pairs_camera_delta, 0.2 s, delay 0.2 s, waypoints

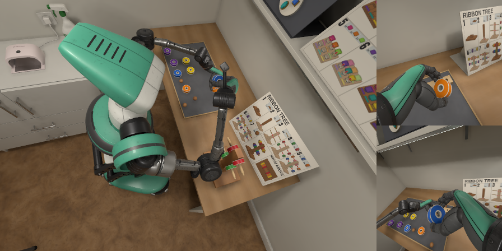R 135 -193 780, -39 -37 84, 91 -24 32, 47, tips 16 15 125, 24 76 126, 6 77 126, -10 42 56, -22 42 51. L 171 -225 1083, -1 84 55, -96 15 -25, 47, tips 15 -15 124, 24 -77 125, 7 -77 126, -10 -43 56, -22 -42 51. Base. Camera 1783, 13 -42 -90

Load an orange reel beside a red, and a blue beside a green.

R: position x=+17 y=+47 z=-18 rotation rx=+3.9 ry=-1.6 rz=+1.8 grip=-14 thumb thumb_x=+0 thumb_y=+13 thumb_z=-2 index index_x=+0 index_y=-6 index_z=-1 middle middle_x=+0 middle_y=-6 middle_z=-1 ring ring_x=+0 ring_y=-1 ring_z=+1 little little_x=+0 little_y=+0 little_z=+0 | L: position x=+1 y=+20 z=-22 rotation rx=-5.0 ry=-0.2 rz=-1.7 grip=-14 thumb thumb_x=+0 thumb_y=-13 thumb_z=-2 index index_x=-1 index_y=+7 index_z=-1 middle middle_x=+0 middle_y=+7 middle_z=-1 ring ring_x=+0 ring_y=+0 ring_z=+0 little little_x=+1 little_y=+1 little_z=+1 | base forward=+0 left=+0 turn_left=+0.0
